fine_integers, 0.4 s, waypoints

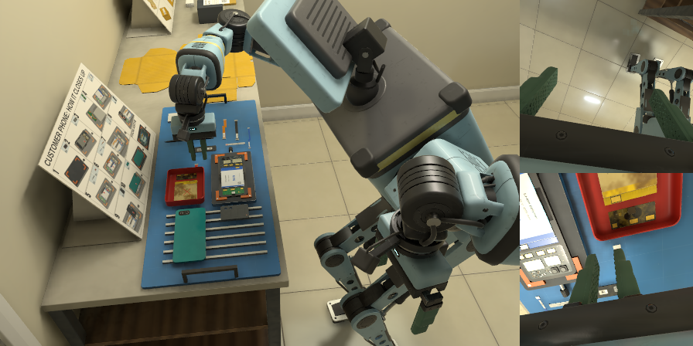R 501 -215 878, 0 0 -100, 98 -18 0, 19. L 279 425 1067, 0 0 -100, 0 -100 0, 110. Base. Camera 557 736 1662, -17 -72 -68, -96 27 -4
50056,-21464,87799,-24085,-20111,42,1913,27888,42518,106720,-31410,10,-8,11000,0,0,0

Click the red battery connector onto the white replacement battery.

51272,-22692,86938,-24111,-20128,29,1913,27888,42537,106662,-31410,8,6,11000,-5,-23,0
